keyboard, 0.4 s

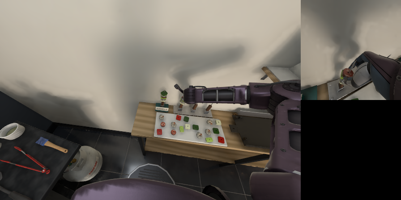R 213 494 403, -18 94 29, 80 -3 60, 14, tips 13 20 104, 13 55 105, 6 38 52, -9 35 47, -18 35 43. Base. Head 8 52. Camera 640, 0 79 62, 100 0 0

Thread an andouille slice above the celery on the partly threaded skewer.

> d6 r1 s10 z11 thumb 0 -13 1 index -1 15 1 middle 0 -1 2 ring 0 0 1 little 0 0 1
